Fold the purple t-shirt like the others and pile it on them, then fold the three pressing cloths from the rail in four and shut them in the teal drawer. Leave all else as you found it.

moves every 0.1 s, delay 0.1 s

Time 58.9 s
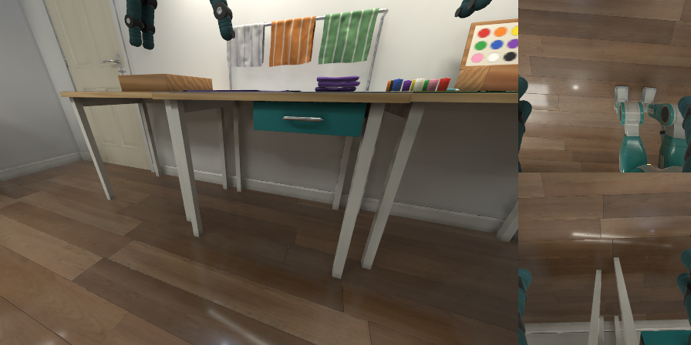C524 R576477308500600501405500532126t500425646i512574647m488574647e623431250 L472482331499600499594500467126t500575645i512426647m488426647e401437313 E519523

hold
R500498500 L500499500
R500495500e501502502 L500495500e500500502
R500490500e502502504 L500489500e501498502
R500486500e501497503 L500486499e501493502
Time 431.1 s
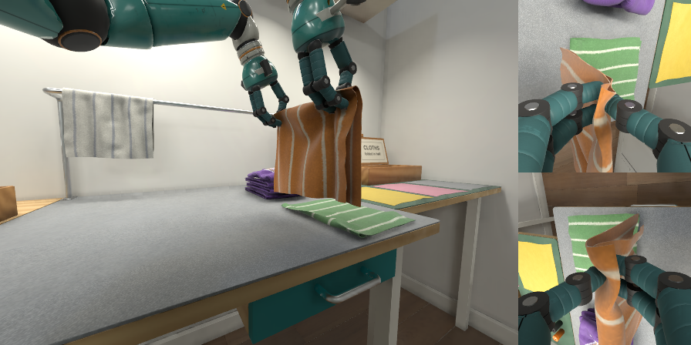C505 R533479330541589521421546460000t500493643i512506645m488509646e580427293 L513480371541589521579454540000t500506644i512493645m488492645e443457308 E500505

L500500500
hold
hold
L500500500
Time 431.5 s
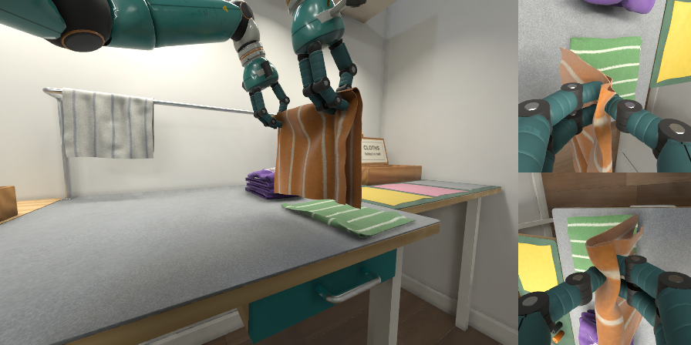C505 R533479330541589521421546460000t500493643i512506645m488509646e580427293 L513480371541589521579454540000t500506644i512493645m488492645e443457308 E500505

hold
R499500501
hold
hold
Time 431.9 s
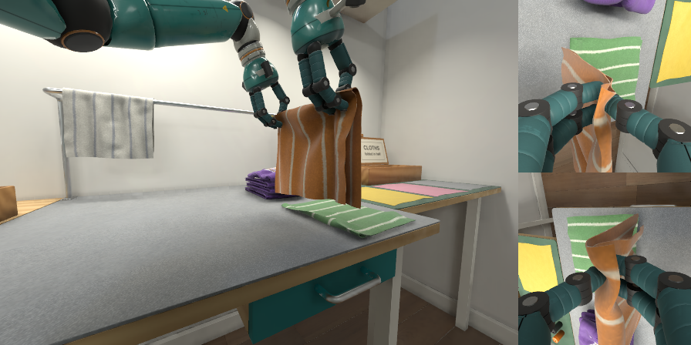C505 R533479330541589521421546460000t500493643i512506645m488509646e580427293 L513480371541589521579454540000t500506644i512493645m488492645e443457308 E500505

hold
hold
hold
hold
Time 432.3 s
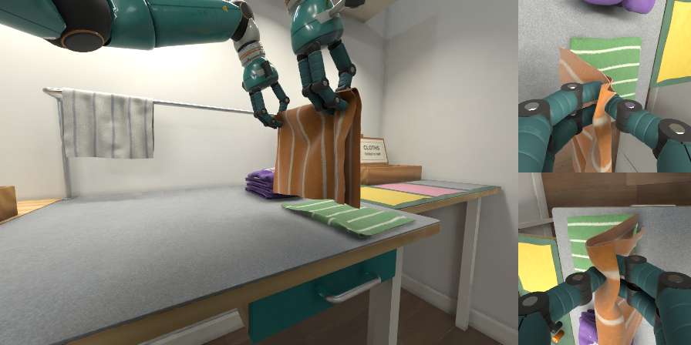C505 R533479330541589521421546460000t500493643i512506645m488509646e580427293 L513480371541589521579454540000t500506644i512493645m488492645e443457308 E500505

R498506498 L497506499
R495512497 L494512498
R494514497 L493515498
R493515497 L493514497
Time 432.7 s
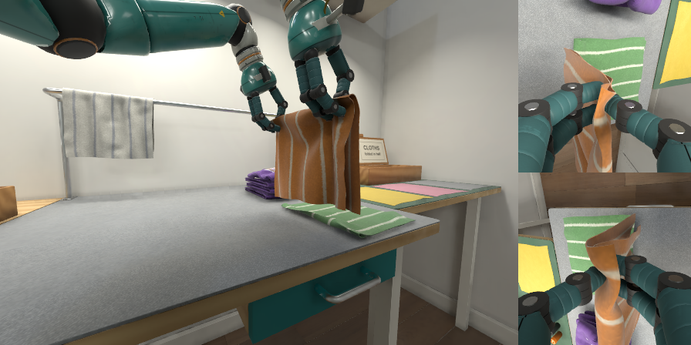C505 R532483329541589521421546460000t500493643i512506645m488509646e579429294 L511484370541589521579454540000t500506644i512493645m488492645e439460308 E500505

R493516496 L493516496
R493517496e494503504 L493517497
R492517496 L491517497
R489516495 L489516495
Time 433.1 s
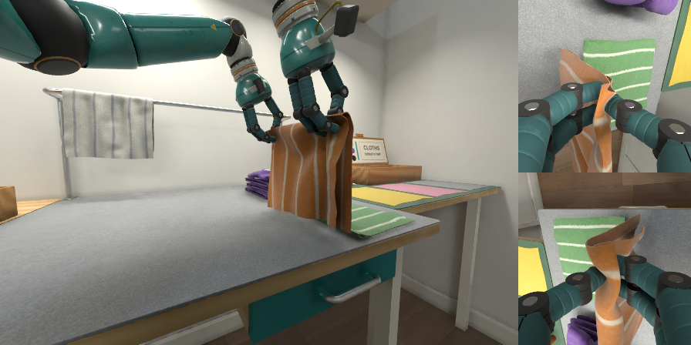C505 R528490327541589521421546460000t500493643i512506645m488509646e577431296 L508492369541589521579454540000t500506644i512493645m488492645e433465308 E500505

R486516493500500499500 L486516493500501499500
R484515492501501499500 L484515492501501498500
R482516491501500499500 L482516491
R481516490501500499500 L481517491500500499500
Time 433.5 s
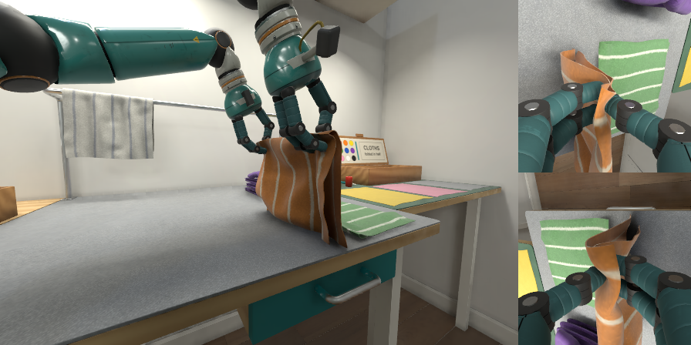C505 R522497324542588521421547460000t500493643i512506645m488509646e570433299 L501498365542588522579453539000t500506644i512493645m488492645e423471307 E500505

R481517490501500498500 L481518491500500498500
R481518491 L480518491501500498500
R481518491501500499500e477505503 L481518491501500498500
R481518490501500498500 L481518490
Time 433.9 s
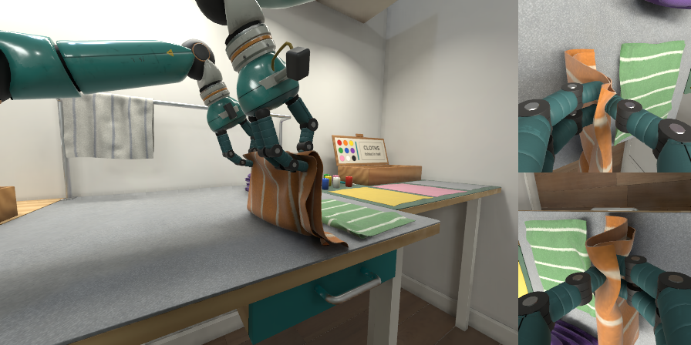C505 R513505320544587522422550461000t500493643i512506645m488509646e560436301 L492506361545587523578450539000t500506644i512493645m488492645e411477303 E500505

R481518490 L481518490500500498500
R482519491501500498500 L481518491501500498500
R483519492501500498500 L482520492501500498500
R483518492501500498500 L483519492501500498500
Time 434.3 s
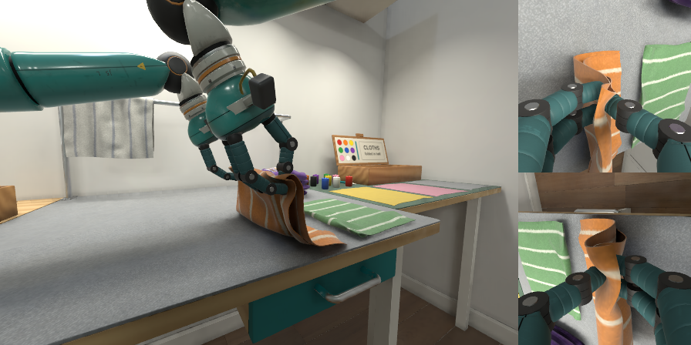C505 R505513316547585524424553462000t500493643i512506645m488509646e549440302 L484514357547585524576447538000t500506644i512493645m488492645e401482298 E500505

R484518492501500498500 L484518492501500498500
R485517492 L485517493501500498500
R486516492501500499500 L485517493500500498500
R486515493501500498500 L486516493500500498500
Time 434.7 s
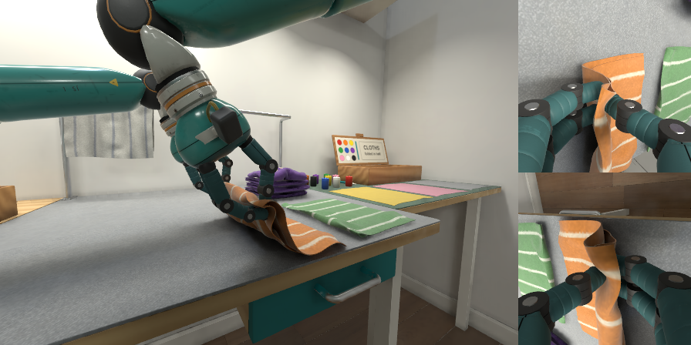C505 R499520312549583525425555463000t500493643i512506645m488509646e540445302 L478521354549583525574445538000t500506644i512493645m488492645e393486292 E500505

R487515494501500498500 L487515494501501498500
R488514494501500499500e481506496 L488513494501500498500
R488512494501500499500e483506496 L488512494501500498500
R488510494501499498500 L488511494501500498500
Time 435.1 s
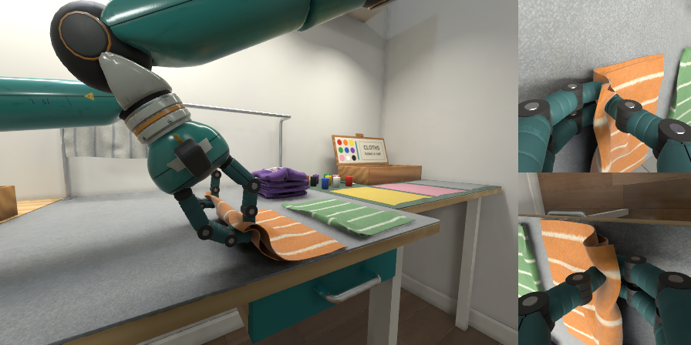C505 R493526310552582526427558464000t500493643i512506645m488509646e532449301 L472527351552581526573442537000t500506644i512493645m488492645e387489287 E500505

R489511494501500498500 L489511495501500498500
R490510495501500498500 L490510495
R494506497 L494506497
hold
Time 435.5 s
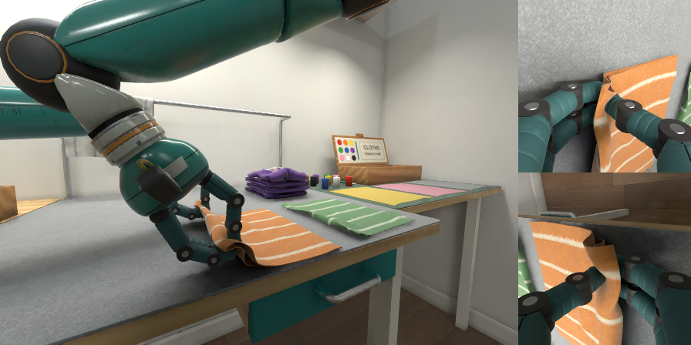C505 R489530308554580527429560464000t500493643i512506645m488508646e526452300 L468531349553580527572440536000t500506644i512493645m488492645e384490283 E500505

hold
hold
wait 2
R500499500m500489495 L499500500m500509496
R499499500t500504497i500498498m500495497 L499499499t500496497i500503498m500503498
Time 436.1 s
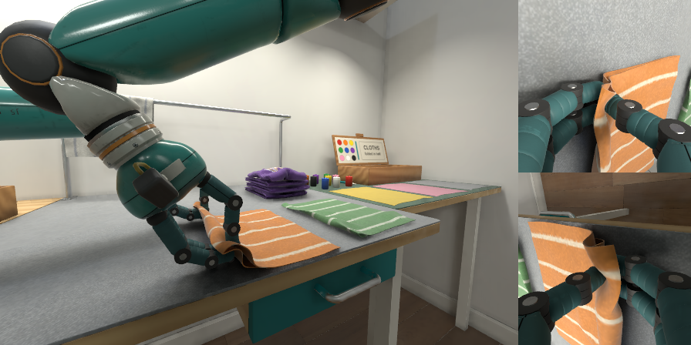C505 R489530308554580527429560464000t500493643i512506645m488509646e526452300 L468531349553580527572440536000t500506644i512493645m488492645e383490282 E500505

R498498499t500491501i500510501m500508500 L498498499t500510501i500491501m500491501
R498498499t500481502i500519501m500516500 L498498499t500519502i500482501m500483501
R498498499t500480503i500520502m500518501 L498498499t500521502i500481501m500482501
R498498499i500513501m500513501 L498498499500500499500t500514501i500487501m500488501
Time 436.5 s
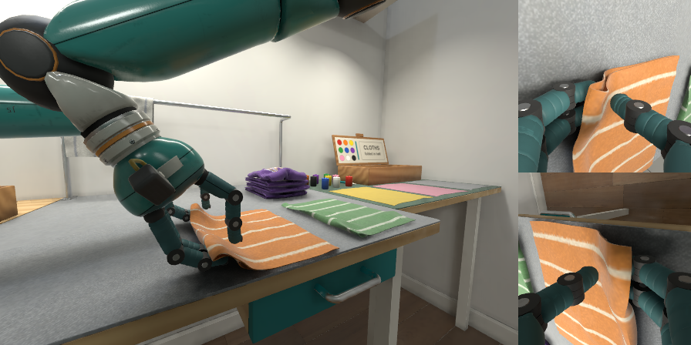C505 R489529307554580527429560464025t500478645i512521646m488520646e525452299 L468530349553580527572440536025t500522645i512479646m488479646e383490282 E500505

R498498499t500495500m500506500 L498498499t500506500
R498498499 L498498499
R498498499 L498498499
R498498499 L498498499
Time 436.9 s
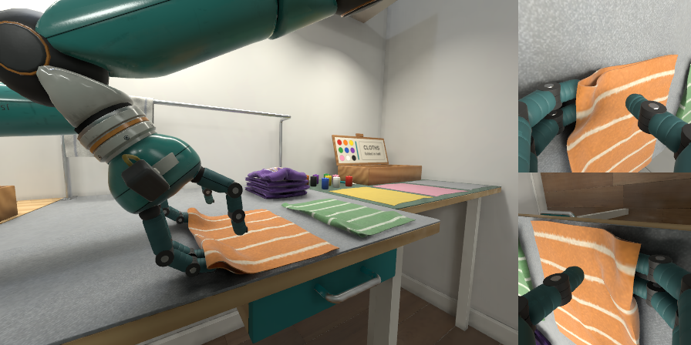C505 R488528307554580527429560464036t500473645i512526647m488526646e525452299 L467529348554580527571440536036t500527645i512474647m488474647e382489281 E500505

R498498500
R498499500 L499499499
hold
L500499500
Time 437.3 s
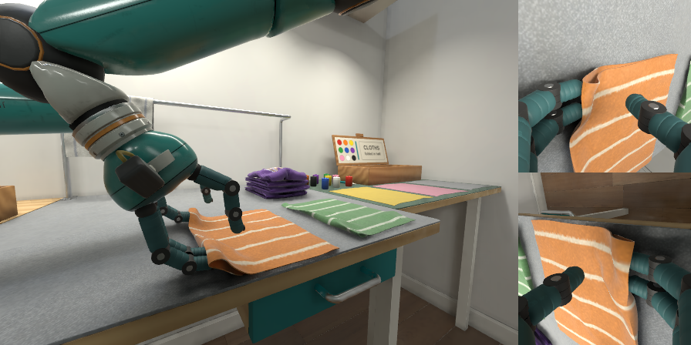C505 R487528307554580527429560464036t500473645i512526647m488526646e524452299 L466529348554580527571440536036t500527645i512474647m488474647e381489281 E500505

hold
hold
R491498495t500497500i500503500m500503500e491493493 L490498495500500501500t500503500i500497500m500497500
R481495490499500501500e480488486 L480496490500500502500
R478490488499500503500e484489488 L478491488499500503500
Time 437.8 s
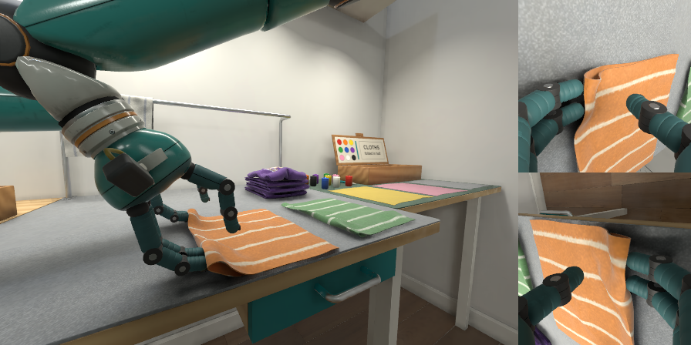C505 R483527305553580527428559463039t500471645i512528647m488528646e520449296 L462528346553581527572441536040t500529645i512472647m488472647e379487278 E500505

R481484490498500505500e493490493 L481485490498500504500
R487474494496499507500 L487474494496500506500
R493465497495498508500 L492464497495498508500
R505462505496495507500 L499461501496494507500
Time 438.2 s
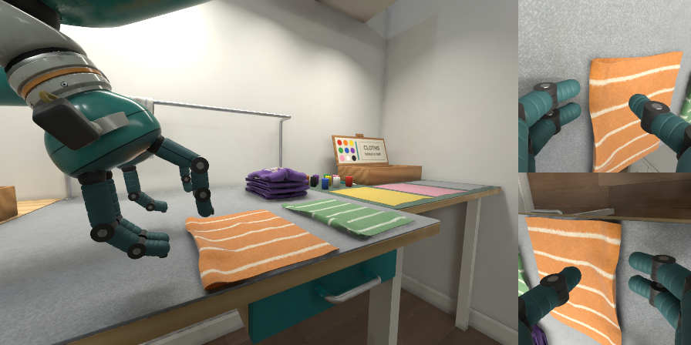C505 R477516302545586523424551460041t500470645i512529647m488529646e522443294 L456518343545586524576449540042t500530645i512471647m488471647e377480277 E500505

R516462512497491506500 L505462505497491506500
R523463517497490505500e540477506 L508464508497490505500
R525464520497490504500e541479504 L508464509497490504500
R523466519497490503500e538483502 L507465508496490504500
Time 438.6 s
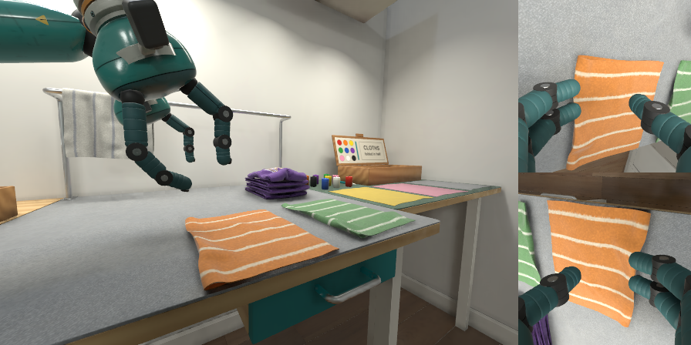C505 R485500308534591525427543447041t500470645i512529647m488529646e538434297 L458502346535590525573457552042t500530645i512471647m488471647e384472285 E500505

R520467516497490503500 L507467507496490504500
R517470514497491503500 L507470506497491503500
R515473513497493503500 L506473505498492503500
R513476512498494502500 L505476504498493503500
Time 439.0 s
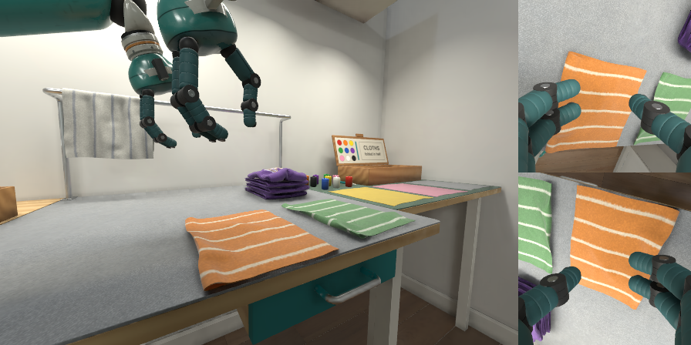C505 R493487315526593525432536436041t500470645i512529647m488529646e552429297 L460488349527593525567463564042t500530645i512471647m488471647e392465292 E500505

R511480511498494502500 L505479504498494502500
R506488506 L503488502499497501500
L501496501
R500500500 L499500500
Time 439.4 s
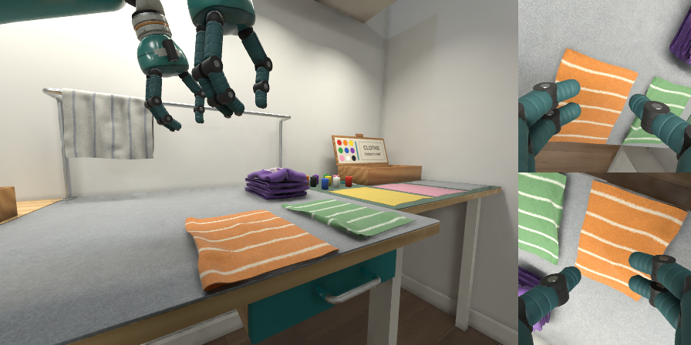C505 R496481318523594525435534432041t500470645i512529647m488529646e557428297 L462483350524594525565466568042t500530645i512471647m488471647e396462294 E500505

hold
R501499502500499499500 L500499501500499500500
R505494509502497498500 L501494505502497499500
R508488517504494497500e505494496 L503488510504494497500
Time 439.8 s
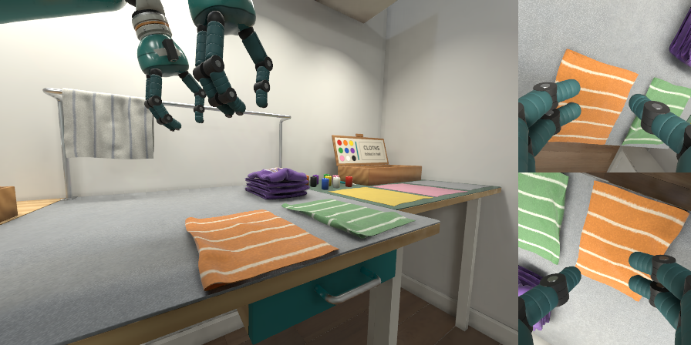C505 R497480319524593526437536431041t500470645i512529647m488529646e557428297 L462482351524594526563465569042t500530645i512471647m488471647e396461294 E500505

R511485522505493497500e507493495 L504484513505493496500
R512483524505492496500 L505483514505492496500
R514482527506491495500 L505481515506491495500
R515480529507490495500 L505480516507490495500
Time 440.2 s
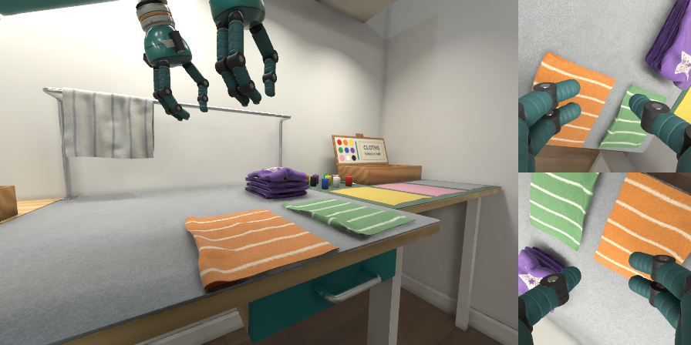C505 R502473330526590536448545427041t500470645i512529647m488529646e560425295 L464474357526590536552455573042t500530645i512471647m488471647e398459295 E500505

R515478532507489496500 L506478518508489495500
R516477535508489496500 L508477519508489495500
R517476537509488495500e514494495 L509476519509488496500
R517475538510487495500e515494495 L509474520509487496500
